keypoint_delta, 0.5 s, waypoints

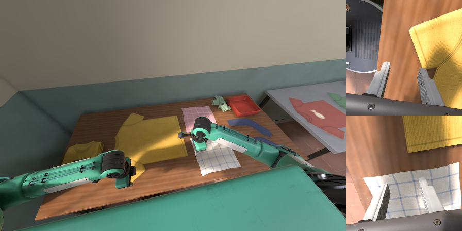R 128 629 299, 0 100 0, -20 0 98, 46. L -207 630 144, 0 100 0, -20 0 98, 44. Base. Head -11 49. Camera 1543, 0 75 66, 100 0 0

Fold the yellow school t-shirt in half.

R501500500499500499499500499 L501500499499500501499500501 B531541484
